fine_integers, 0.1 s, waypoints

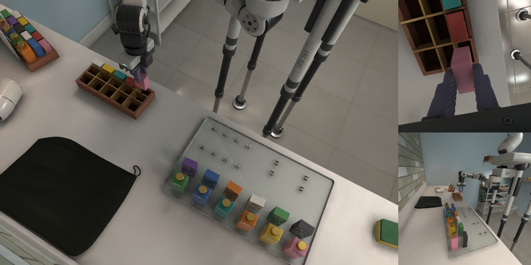R 590 -173 127, 0 0 -100, -98 -20 0, 21. Base. Camera 940 339 901, -37 -28 -89, -67 74 5
59014,-17341,12702,-24296,19887,-44,2129,0,0,0

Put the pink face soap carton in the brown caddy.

59014,-17341,10202,-24294,19888,-34,28,-4,-54,-1
